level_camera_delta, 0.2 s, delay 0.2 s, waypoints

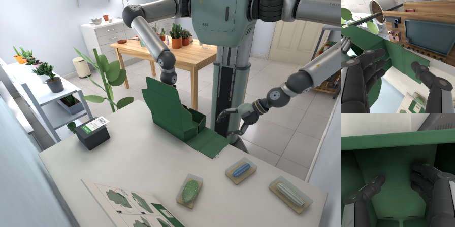R -36 566 744, 0 100 0, 72 0 70, 49, tips 0 -34 145, 23 34 146, 0 33 146, -23 33 146. L 202 526 610, -69 69 20, 41 61 -68, 50, tips 0 35 145, 23 -33 147, 0 -33 147, -23 -33 147. Base. Camera 1386, -5 58 81, 100 9 0

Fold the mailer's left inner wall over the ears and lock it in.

R501511501501500500506t500496502i500499500m500502501r500502500 L563569505491481508501t500500500i500499500m500499500r500500500 B500500500
